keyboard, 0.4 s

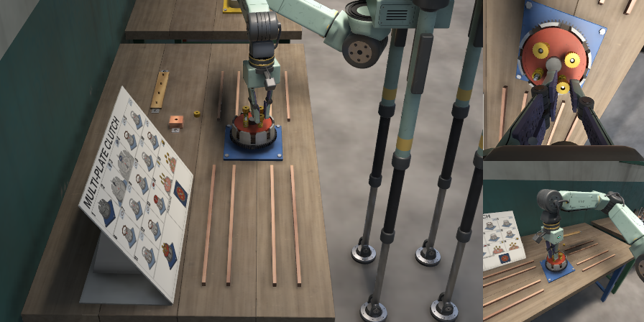R 41 938 1454, 0 100 0, 96 0 27, 17. Base. Camera 1052, -1 60 80, 100 1 0

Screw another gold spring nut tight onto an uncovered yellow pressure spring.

> e40 z10
